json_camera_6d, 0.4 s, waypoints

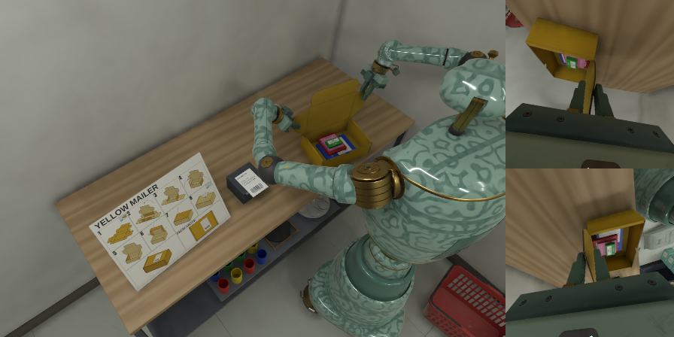R 465 -308 1557, -31 69 65, 43 71 -55, 17. L 175 -180 1495, 67 16 73, -42 -72 55, 18. Base. Camera 2057, 1 -60 -80
{"right": {"position": [0.465, -0.308, 1.557], "rotation": [0.845, -0.106, 0.524, 0.432, 0.713, -0.553], "gripper": 0.017}, "left": {"position": [0.175, -0.180, 1.495], "rotation": [-0.613, 0.674, 0.411, -0.423, -0.720, 0.549], "gripper": 0.018}, "base": [0.000, 0.000, 0.000]}

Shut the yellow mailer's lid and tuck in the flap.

{"right": {"position": [0.465, -0.309, 1.557], "rotation": [0.845, -0.106, 0.523, 0.432, 0.712, -0.553], "gripper": 0.009}, "left": {"position": [0.176, -0.180, 1.495], "rotation": [-0.614, 0.674, 0.410, -0.424, -0.720, 0.549], "gripper": 0.010}, "base": [0.000, 0.000, 0.000]}
